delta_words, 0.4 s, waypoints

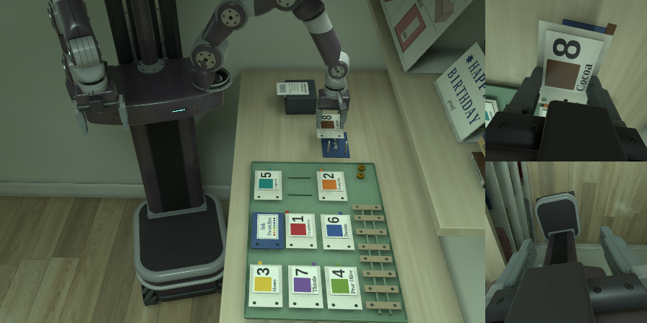R -383 814 1008, 0 100 0, -98 0 -17, 94. L 259 1026 1261, -1 100 0, 100 1 -6, 65. Base. Camera 1122, -2 69 73, 100 3 0

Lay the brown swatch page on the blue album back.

R right 1 L right 25 down 11 near 3 tipaway 0 close 3 B500500500
